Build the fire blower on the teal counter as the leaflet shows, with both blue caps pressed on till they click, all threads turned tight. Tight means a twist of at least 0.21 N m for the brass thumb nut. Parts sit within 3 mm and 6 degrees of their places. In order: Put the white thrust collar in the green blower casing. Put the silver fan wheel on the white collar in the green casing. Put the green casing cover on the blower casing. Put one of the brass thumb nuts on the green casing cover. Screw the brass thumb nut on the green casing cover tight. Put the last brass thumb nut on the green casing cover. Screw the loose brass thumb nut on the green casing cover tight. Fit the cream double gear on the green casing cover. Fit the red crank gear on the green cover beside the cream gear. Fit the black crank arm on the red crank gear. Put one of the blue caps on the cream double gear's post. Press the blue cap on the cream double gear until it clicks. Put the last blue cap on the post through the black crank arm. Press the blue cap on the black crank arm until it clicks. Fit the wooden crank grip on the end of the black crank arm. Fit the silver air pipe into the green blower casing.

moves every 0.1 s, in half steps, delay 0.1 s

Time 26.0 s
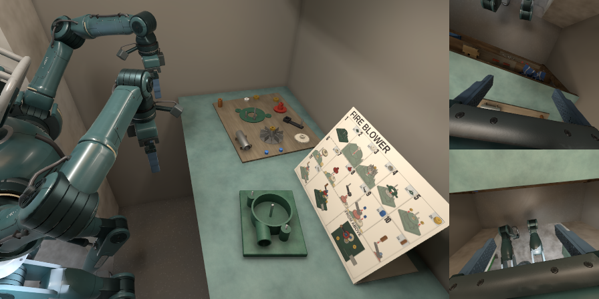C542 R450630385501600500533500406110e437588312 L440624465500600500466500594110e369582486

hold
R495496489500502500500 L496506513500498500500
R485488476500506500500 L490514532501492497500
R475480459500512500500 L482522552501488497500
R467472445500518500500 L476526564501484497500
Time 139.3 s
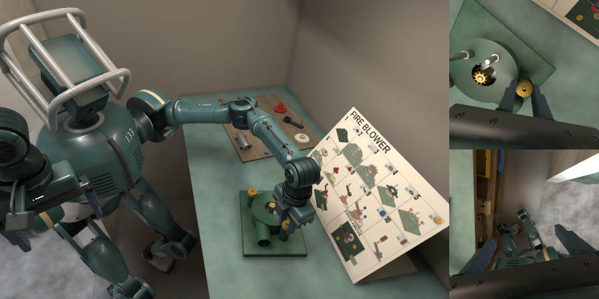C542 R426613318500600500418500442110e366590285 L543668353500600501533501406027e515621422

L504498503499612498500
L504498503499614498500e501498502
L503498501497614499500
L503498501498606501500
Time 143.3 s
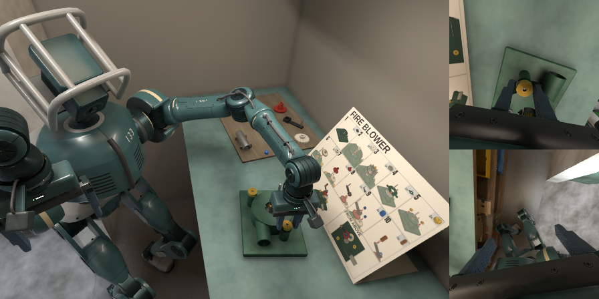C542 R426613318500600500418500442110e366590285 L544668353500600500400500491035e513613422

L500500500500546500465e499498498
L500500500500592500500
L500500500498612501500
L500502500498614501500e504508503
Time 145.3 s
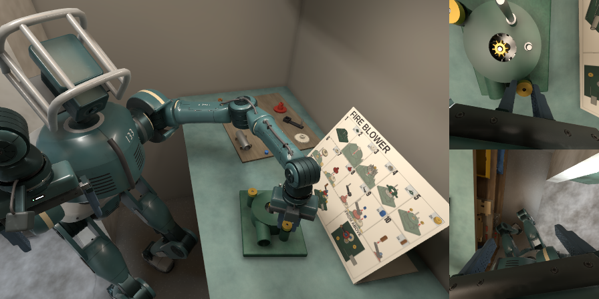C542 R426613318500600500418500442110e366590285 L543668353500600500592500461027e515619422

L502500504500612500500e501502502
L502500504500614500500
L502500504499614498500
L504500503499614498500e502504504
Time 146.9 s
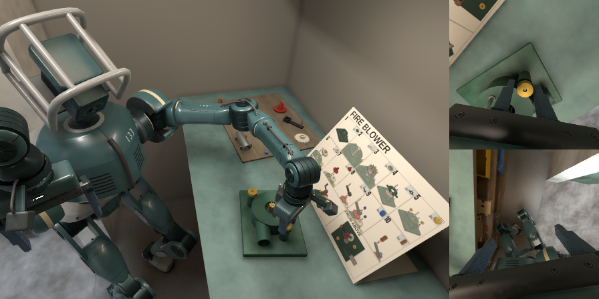C542 R426613318500600500418500442110e366590285 L544669353500600500437500422037e516621422

L497500499500386500500
L500502500500386500500e500496500
L500500500500386500500
L500500500500386500500
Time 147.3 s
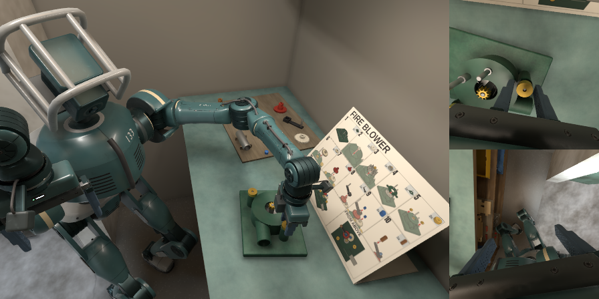C542 R426613318500600500418500442110e366590285 L544669353500600500515500401035e515621422

L500500500501386502500e498492496
L500500500501388502500
L500498500502388499500
L500500500502386499500e497494499
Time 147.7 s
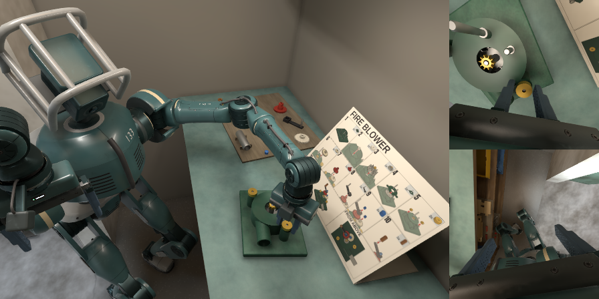C542 R426613318500600500418500442110e366590285 L544669353500600500577500436035e515619422

L500500500500386500500
L500500500500386500500
L500500500500386500500e498492501
L500502500500386500500
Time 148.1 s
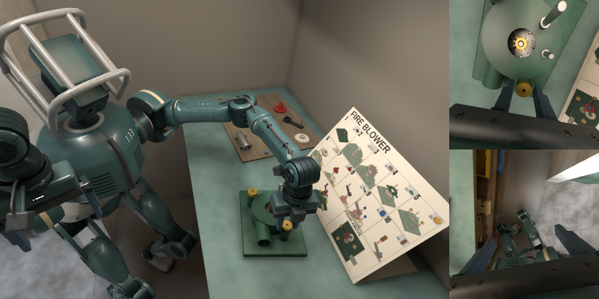C542 R426613318500600500418500442110e366590285 L544668353500600500597500523035e515619422

L499500498500388500500
L500500500501386502500e497492499
L500500500501386502500
L500498500500388500500
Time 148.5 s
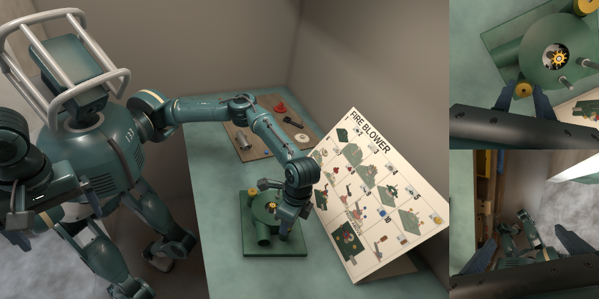C542 R426613318500600500418500442110e366590285 L544669353500600500557500582035e515617422

L500500500500386500500
L500500500500386500500e496486502
L500500500500386500500
L500500500502386499500
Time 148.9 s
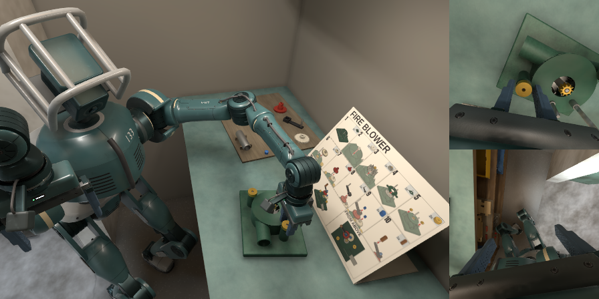C542 R426613318500600500418500442110e366590285 L544669353500600500468500595035e514616422

L500502500500388500500
L500500500500388500500e497490499
L500498500500386500500
L500498500500394500500
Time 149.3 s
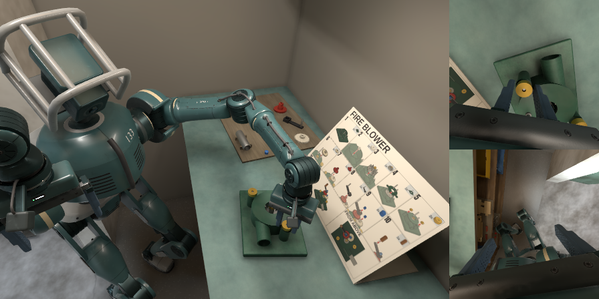C542 R426613318500600500418500442110e366590285 L544669353500600500409500541035e514614422

L500502500500432500500
L501502502
hold
hold
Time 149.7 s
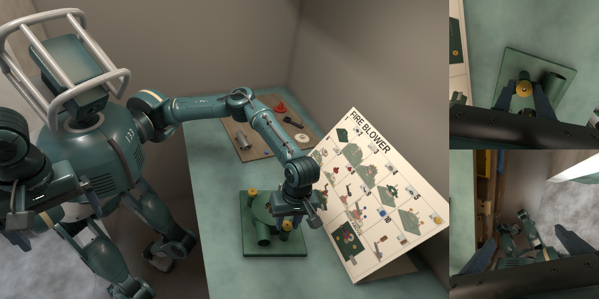C542 R426613318500600500418500442110e366590285 L544669353500600500400500491035e513613422

L500500500500500500465
hold
hold
hold
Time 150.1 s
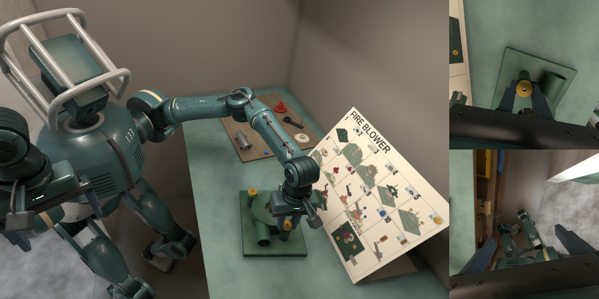C542 R426613318500600500418500442110e366590285 L544669353500600500400500491027e513613422

L500500500500526500500
L500500500500568500500e500500500
L500500500500600500500
L500498500500612500500
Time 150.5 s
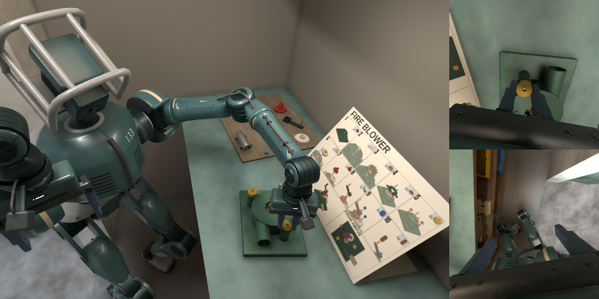C542 R426613318500600500418500442110e366590285 L544669353500600500403500523027e514613422

L500498500501614502500e501508497
L500498500499614503500
L500498500498612501500
L500498500500612500500e500506500
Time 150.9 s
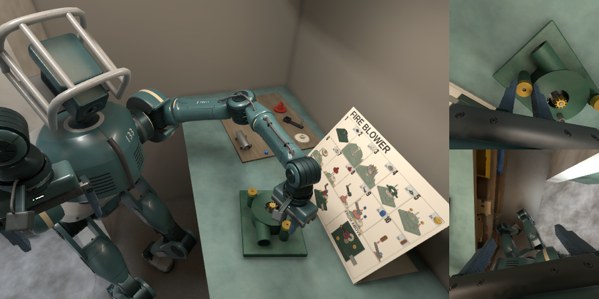C542 R426613318500600500418500442110e366590285 L544669353499600500451500587027e514615422

L500498500500614500500
L498498501498614501500
L498498501498612501500e501504502
L499498503498612501500
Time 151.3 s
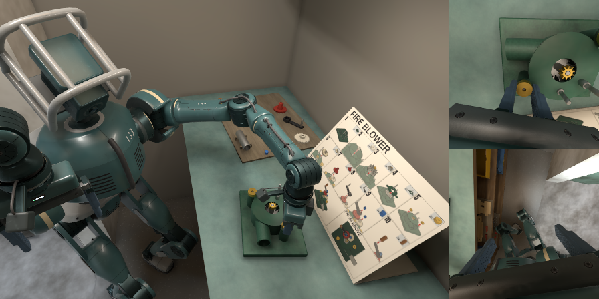C542 R426613318500600500418500442110e366590285 L544669353500600501521499598027e514617422

L499498503498614501500
L499498503500614500500e501502502
L499498503500612500500
L500498504500612500500
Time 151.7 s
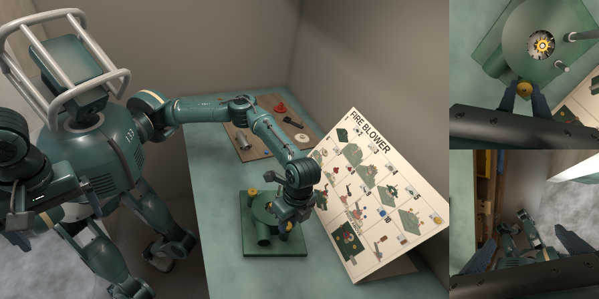C542 R426613318500600500418500442110e366590285 L544669353500600501591500542026e515618422

L502498504500614500500e501504502
L502498504500614500500
L502498504500612500500
L502498504500612500500e501504502
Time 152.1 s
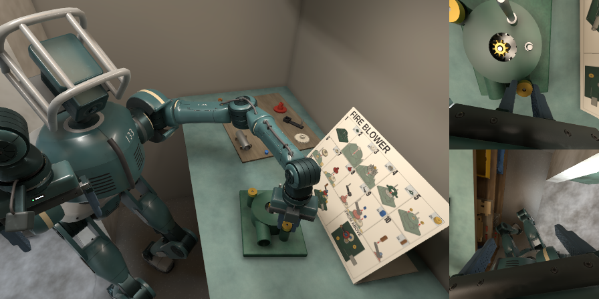C542 R426613318500600500418500442110e366590285 L543669353500600501592500462026e515619422

L502498504500614500500
L504498503500614500500e499498498
L504498503500616500500
L498498501500616500500
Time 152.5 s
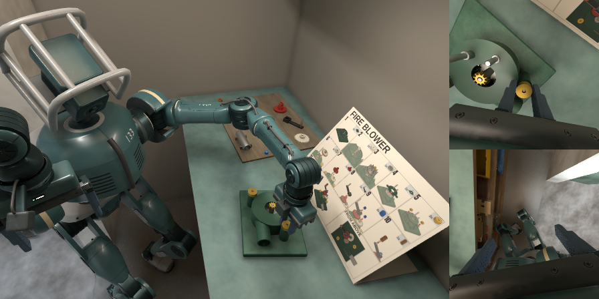C542 R426613318500600500418500442110e366590285 L544669353500600501536501407028e515620422

L498498501500614500500
L498498501500614500500e500500500
L496498502500592500500
L499500503500548500500
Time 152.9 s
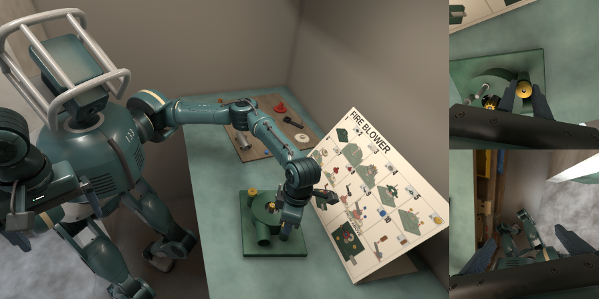C542 R426613318500600500418500442110e366590285 L544669353500600500465500406028e515621422

hold
L501500502
hold
L501500502501500502512
hold
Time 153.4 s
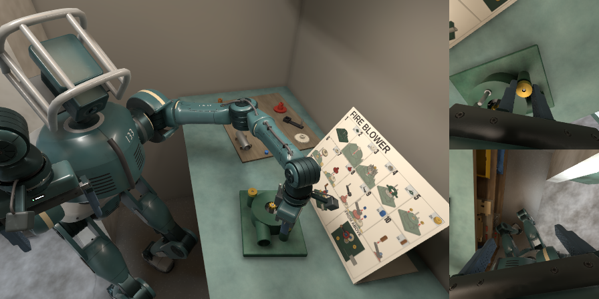C542 R426613318500600500418500442110e366590285 L544669353500600500446500416027e515621422

hold
hold
L500488500
L500468500
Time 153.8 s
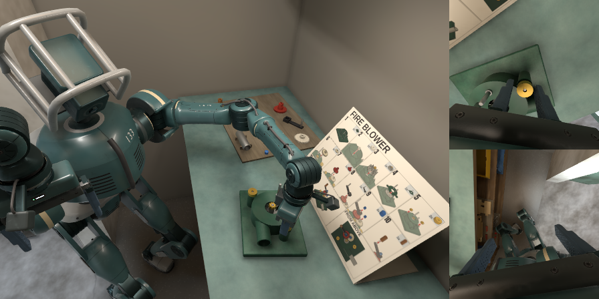C542 R426613318500600500418500442110e366590285 L544669353500600500446500416039e515621422

L499446503
L501434506500498500500
L510450529500486500500
L522488565500470500500e513490561
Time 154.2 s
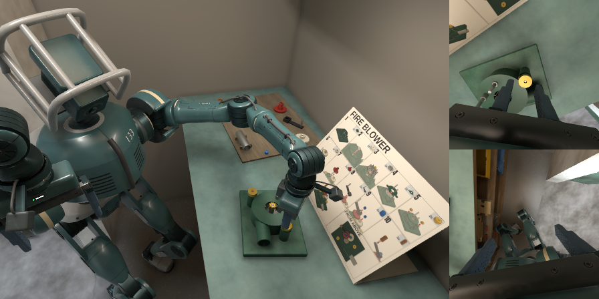C542 R426613318500600500418500442110e366590285 L544659354500600500447500415039e514617421

L533516595500458500500e519502594
L536520610500452500500
L538512613500450500500
L539506615500450500500
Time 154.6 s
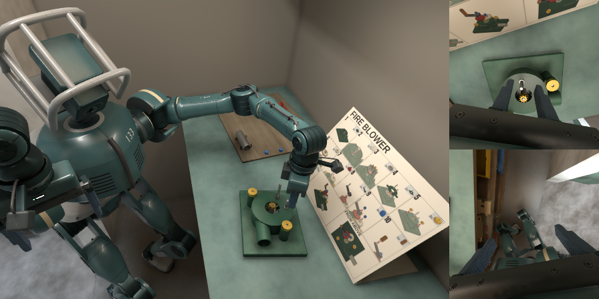C542 R426613318500600500418500442110e366590285 L550659371500600500472500404039e517617438

L539504615500450500500
L537502616502450499500e489506584
L539500615503450501500e485502575
L539498615501448502500e482504570
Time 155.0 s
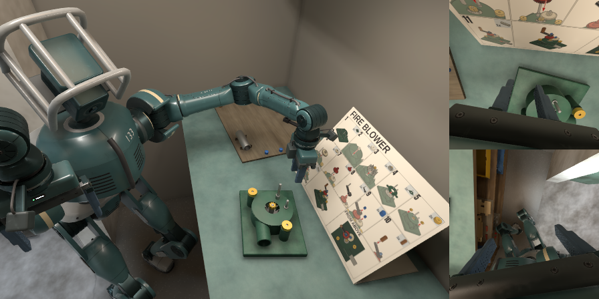C542 R426613318500600500418500442110e366590285 L558660396500600500509500400039e517620457

L539500615500448500500e482508565
L539500615500450500500e481508559
L539500615500450500500
L539500615502450499500
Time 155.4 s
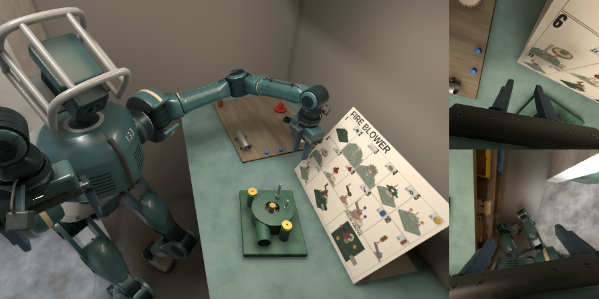C542 R426613318500600500418500442110e366590285 L566660421500600500545500411039e513621471

L539502615502450499500
L539504615500450500500
L539514615500450500500
L539524611500450500500
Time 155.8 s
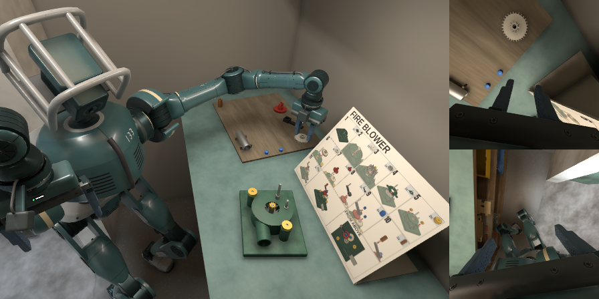C542 R426613318500600500418500442110e366590285 L574660446500600500575500434039e509623480

L534536597502456499500e496504509
L528548576502466499500
L518552549500478500500
L508550525500490500500
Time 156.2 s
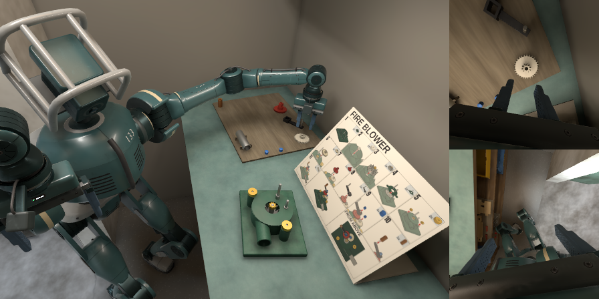C542 R426613318500600500418500442110e366591285 L580667466500600500592500460039e508625482

L504534507
L500514500
L499502498500500500500
hold
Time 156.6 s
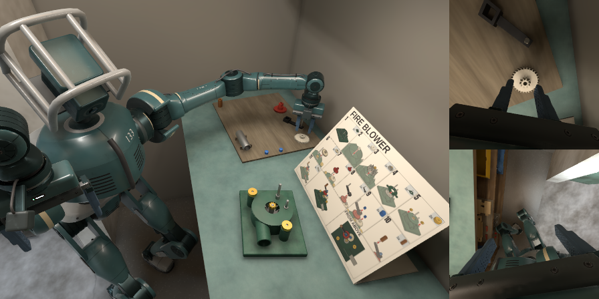C542 R426613318500600500418500442110e366590285 L581675470500600500594500465039e508627483

hold
L502516495
L503532492500502500500
L504538494
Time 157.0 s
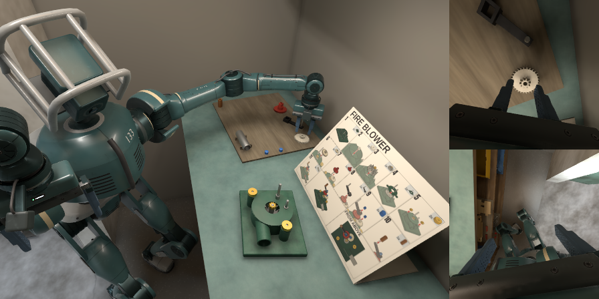C542 R426613318500600500418500442110e366590285 L582677469500600500594500465039e508628482

L501532497
L500518500
hold
hold
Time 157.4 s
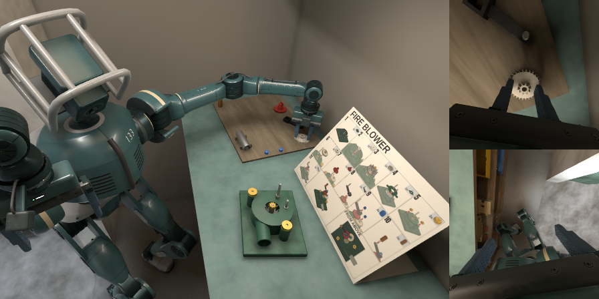C542 R426613318500600500418500442110e366590285 L582682469500600500593500464039e508630483

L500500500500500500461
hold
hold
hold
hold
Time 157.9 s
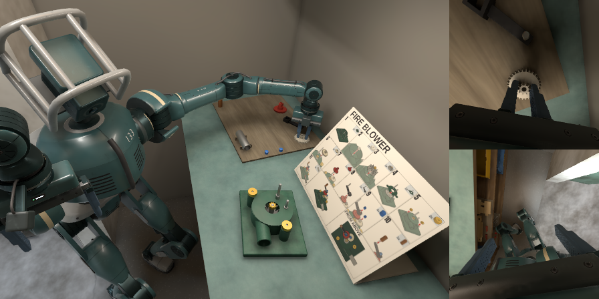C542 R426613318500600500418500442110e366590285 L582682469500600500593500464022e508630483

hold
L500496500
L500484500
L500466500
L495450496500502500500
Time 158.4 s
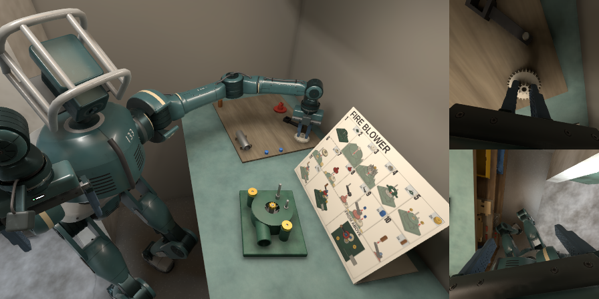C542 R426613318500600500418500442110e366590285 L582680469500600500593500464021e508630482

L487440484500508500500
L466444459500520500500
L445454436502534499500
L429464419500542500500e482490527
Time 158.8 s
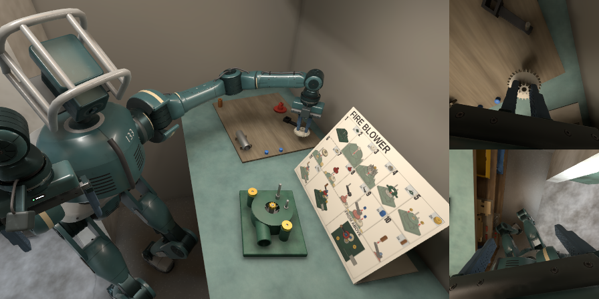C542 R426613318500600500418500442110e366590285 L577669463500600500589500455021e507627484

L425468410500546500500
L423472407501548502500
L424472404499550503500
L429472401499550503500
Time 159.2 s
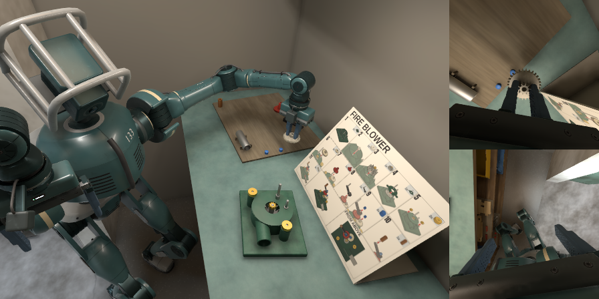C542 R426613318500600500418500442110e366590285 L564663446501600501572500431021e504626488

L436470396498550501500
L446470390500552500500e525476453
L457470389501554502500e528468441
L467468387499554503500e531468425
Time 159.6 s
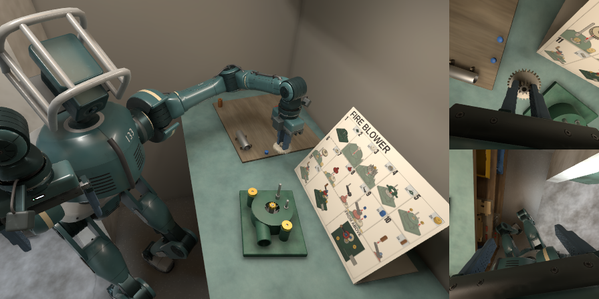C542 R426613318500600500418500442110e366590285 L551656424501600501542500409021e508623482

L477468384498552501500e530470415
L489470382500552500500e527470403
L497468380500552500500e520470395
L500468381498552501500e515474389
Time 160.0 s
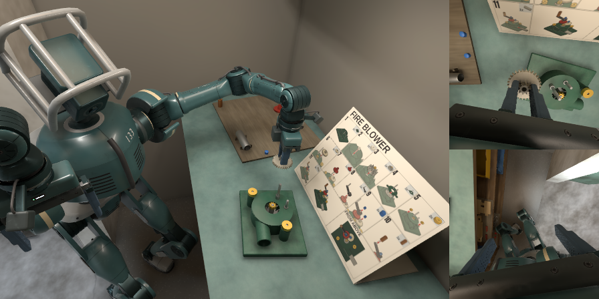C542 R426613318500600500418500442110e366590285 L546649397500600501499501400021e514616464

L502474385497552499500e506478389
L504492402499544498500
L503512422499534498500
L501534454499520498500
